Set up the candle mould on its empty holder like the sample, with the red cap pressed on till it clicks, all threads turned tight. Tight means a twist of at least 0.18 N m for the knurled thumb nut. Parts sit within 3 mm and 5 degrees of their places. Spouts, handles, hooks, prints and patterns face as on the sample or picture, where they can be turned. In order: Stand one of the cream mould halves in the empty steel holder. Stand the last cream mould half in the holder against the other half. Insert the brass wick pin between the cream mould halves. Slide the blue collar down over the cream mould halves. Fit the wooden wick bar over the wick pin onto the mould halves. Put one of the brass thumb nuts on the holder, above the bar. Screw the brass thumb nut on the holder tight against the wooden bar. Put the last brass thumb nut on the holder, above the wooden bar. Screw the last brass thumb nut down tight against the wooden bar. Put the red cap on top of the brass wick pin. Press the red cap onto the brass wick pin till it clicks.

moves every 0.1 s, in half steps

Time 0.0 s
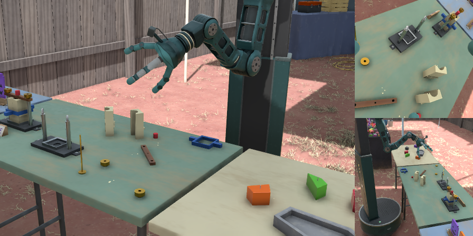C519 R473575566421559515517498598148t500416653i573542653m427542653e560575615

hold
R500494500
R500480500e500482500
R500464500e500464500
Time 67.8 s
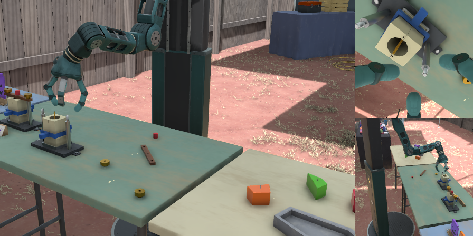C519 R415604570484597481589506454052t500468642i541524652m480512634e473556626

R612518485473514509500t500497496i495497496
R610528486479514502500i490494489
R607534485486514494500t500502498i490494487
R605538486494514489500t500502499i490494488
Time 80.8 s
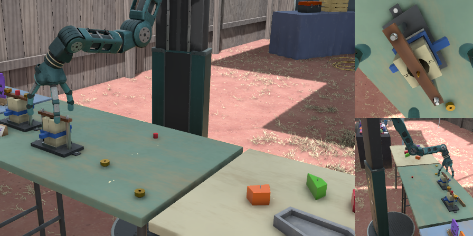C519 R403609574498600499600502492116t500437657i559534656m441534656e465553623

Rt500531503i478487503m522487503
Rt500518499i478487500m522487500
Rt500513498i478488498m521488498
Rt500510497i483490497m517490497
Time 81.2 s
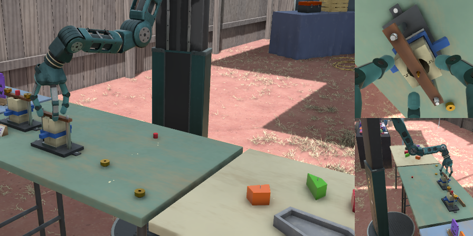C519 R403609574498600499600502492058t500463657i532519656m468519656e465553623

Rt500511495i488493496m512493496
hold
Rt500505497
hold
R502496499
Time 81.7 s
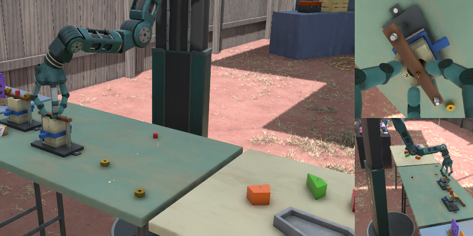C519 R403609574498600499600502492038t500473653i524514653m476514653e465553623

R505484497496496502500
R515472494494492505500
R537476485487482514500
R559488474478472523500
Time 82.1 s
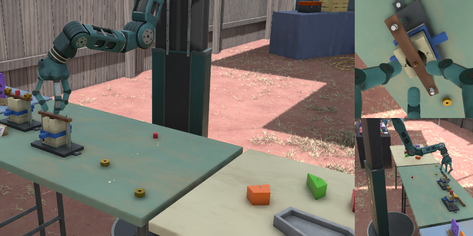C519 R406605572494600493600506498038t500473652i524514653m476514653e470555626

R575506466474464527500
R583516459476460528500
R588526452483454524500
R587534446491452518500
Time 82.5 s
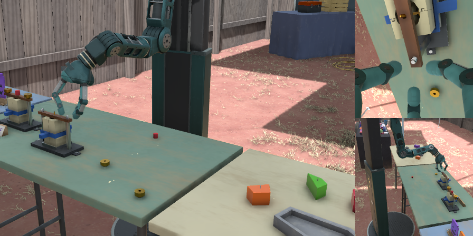C519 R422607563480595474594526523038t500473652i524514653m476514653e483561639

R580540442506452508500
R574544439518452500500
R568544440528454492500
R561546444534456487500
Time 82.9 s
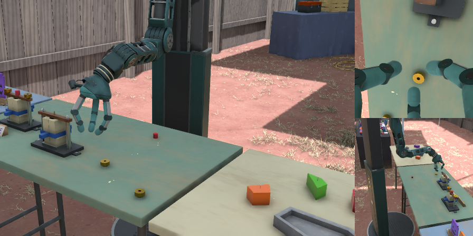C519 R439616551487597479580523556038t500473652i524514653m476514653e484560635

R551548451535462484500
R541550458530468484500
R526548473521480489500
R513540486511490494500
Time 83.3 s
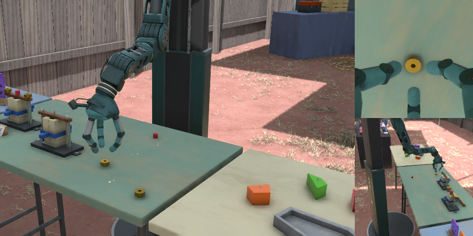C519 R448626543499600499566502575038t500473652i524514653m476514653e480555619

R505524497503496496500
R503508501
hold
hold
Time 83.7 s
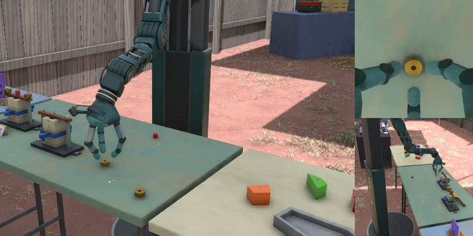C519 R449629543500600500564500577038t500473652i524514653m476514653e479554617

R500508500
R499516498
R499524498
R500526500
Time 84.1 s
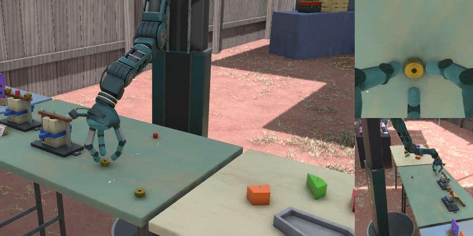C519 R448632543500600500564500577038t500473652i524514653m476514653e479553616

R501526502
R500520500
R500510500
hold
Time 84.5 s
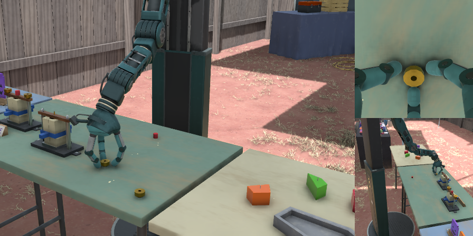C519 R448637543500600500564500577038t500473652i524514653m476514653e478552614

hold
Rt500505500i495497500m505497500
hold
Rt500505500i495497500m505497500
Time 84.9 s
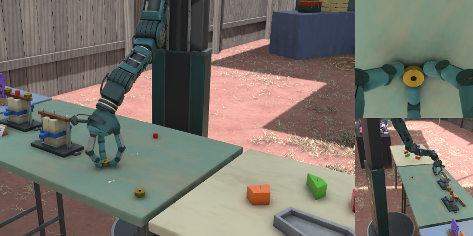C519 R448636543500600500564500577029t500477652i520511653m480511653e478552614

Rt500505500i495497500m505497500
Rt500505500i495497500m505497500
Rt500501500i498499500m503499500
Rt500504498i494497497m506497497
Rt500508496i489494494m511494494
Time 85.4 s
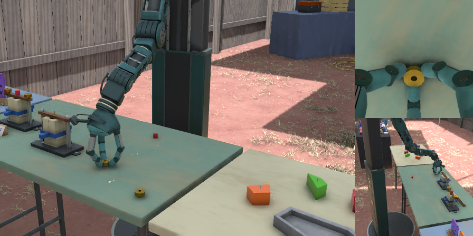C519 R449636543500600500564500577023t500480653i517510653m483510653e478552614

Rt500511495i485492492m515492492
Rm514492492
hold
hold
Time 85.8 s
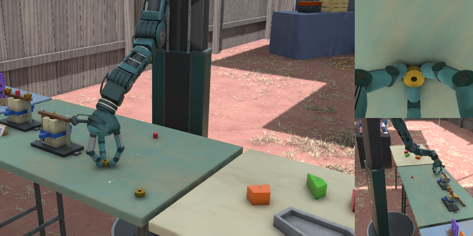C519 R448637543500600500564500577022t500481652i516510652m483510652e478553614

R498480501
R495458503498502501500
R482438514491508505500
R469426527482512509500
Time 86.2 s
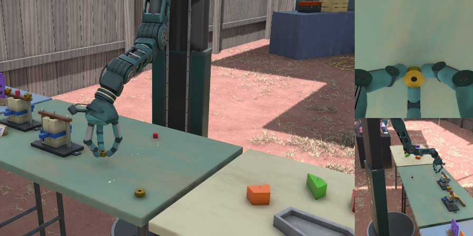C519 R446627544498600495567505574022t500481652i516510652m483510652e480555619

R456422541477518512500
R444424547475522513500
R435428552481524507500
R430430552490526503500
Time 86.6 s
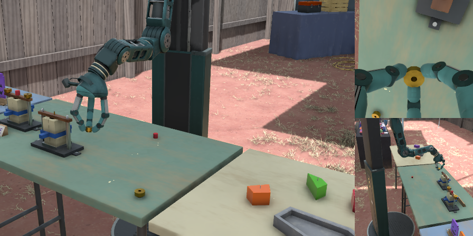C519 R434611554489598481577520561022t500481652i516510652m483510652e482560634

R429436550503526496500
R430444548513526491500
R434456543521524484500
R443472538525520483500
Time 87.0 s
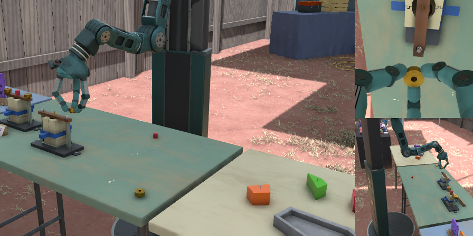C519 R420601564495600492587508548022t500481652i516510652m484510652e477558631

R460500527519514485500
R479522516511508492500
R492522506505504497500
hold
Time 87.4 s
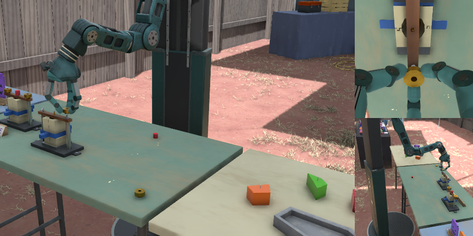C519 R416604567500600500590500543022t500481652i516510652m484510652e472556627

R500500500
hold
hold
R499502498
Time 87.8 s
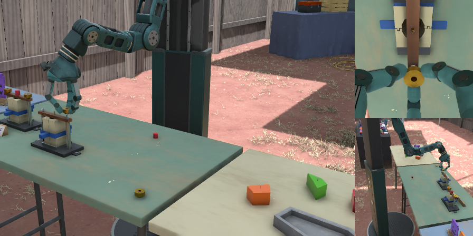C519 R416604567500600500590500543022t500481652i516510652m484510652e472556627

R497506499
R498508501
R500510500
R502510499
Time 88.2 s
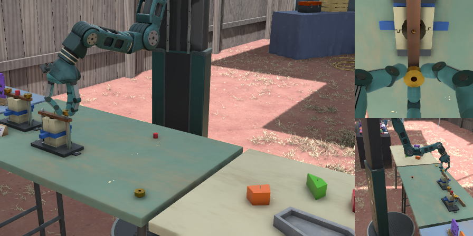C519 R416606567500600500590500543022t500481652i516510652m484510652e472556627

R500508500
R500506500
R500504500
hold
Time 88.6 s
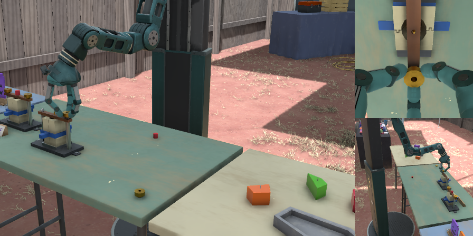C519 R416607567500600500590500543022t500481652i516510652m483510652e472556627

hold
R500502500
hold
R500504500
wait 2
R500502500502542499500
R501504502502586499500
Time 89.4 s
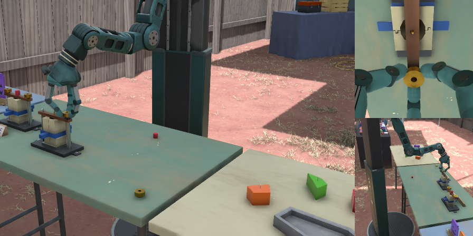C519 R416607567500600500594500534022t500481652i516509652m483510652e472556626

R500504500500606500500
R500502500500608500500
R500502500502608499500
R500502500502608499500
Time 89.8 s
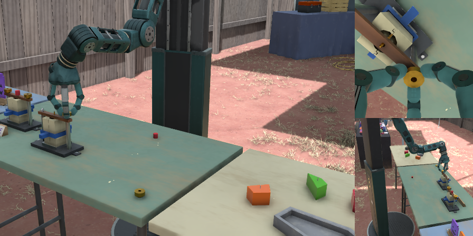C519 R416607567500600499592500460022t500481652i516509652m483510652e468551616

R500502500502608499500
R500502500500600500500
R500502500500566500500
hold
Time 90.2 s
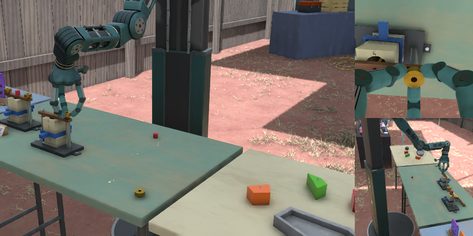C519 R416607567500600500548500412022t500481652i516509652m483510652e461543607

R500502500502504499500
hold
hold
Rt500507497i490494495m510494495
Rt500502499i497498499m504498499
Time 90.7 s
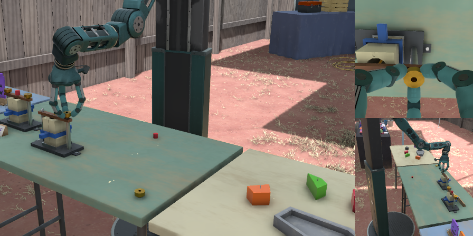C519 R416607567500600500546500411023t500480652i517510652m483510653e461543606

Rt500499500i501500500m499500500
Rt500499500i501501500
Rt500498500i501501500m499501500
Rt500498500i502501500m498501500
Rt500495500i505503500m495503500
hold
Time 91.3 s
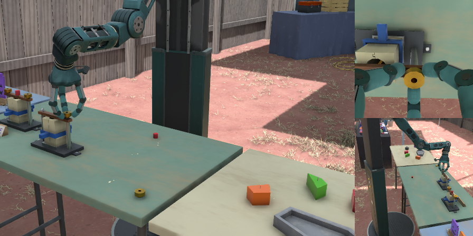C519 R416607567500600500546500411030t500477652i519511653m480512653e461543606

hold
hold
Rt500499500
hold
R500500500500494500500
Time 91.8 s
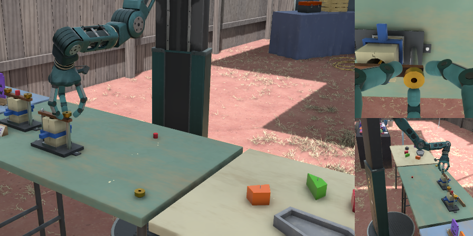C519 R416607567500600500546500411037t500473652i523513653m477514653e461543606

R499498498500464500500
R499498498500430500500
R500498500500410500500
R501498502498408501500
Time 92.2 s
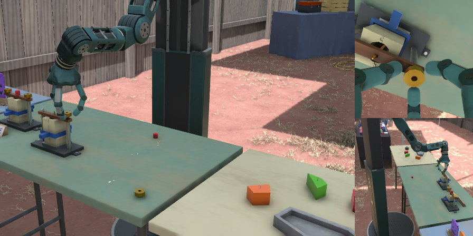C519 R416607567500600500583500444037t500473652i523513653m476514653e465548611

R501498502498408501500
R501500502500408500500
R500502500500408500500
R500502500500414500500
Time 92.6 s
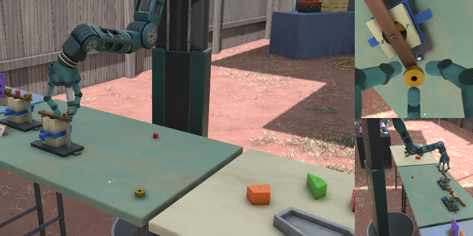C519 R416607567500600500600500507037t500473652i523513653m476514653e470554621

R498500496498444501500
R498502488
R512502471500496500500
R524502460
